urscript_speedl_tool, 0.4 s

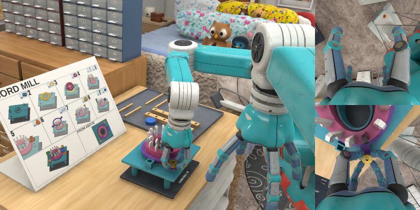R 74 547 758, -3 100 9, 75 9 -66, 25, tips 0 -20 123, 18 0 123, 0 18 123, -19 0 123. L 177 335 438, 0 100 0, -9 0 100, 126, tips 0 73 123, 73 0 123, 0 -73 123, -73 0 123. Base. Camera 1380, 2 44 90, 100 -5 0

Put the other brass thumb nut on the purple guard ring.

speedl(in_tool([0.000, 0.002, 0.000, 0.00, 0.00, 0.01]), a=5) # right
rq_move(182) # right
set_thumb([0.000, -0.009, 0.003]) # right
set_index([0.009, 0.000, 0.002]) # right
set_middle([0.000, 0.009, 0.002]) # right
set_ring([-0.008, 0.000, 0.002]) # right
speedl(in_tool([0.000, 0.000, 0.000, 0.00, 0.00, 0.00]), a=5) # left
rq_move(0) # left
set_thumb([0.000, 0.000, 0.000]) # left
set_index([0.000, 0.000, 0.000]) # left
set_middle([0.000, 0.000, 0.000]) # left
set_ring([0.000, 0.000, 0.000]) # left
set_base([0.000, 0.000, 0.000])
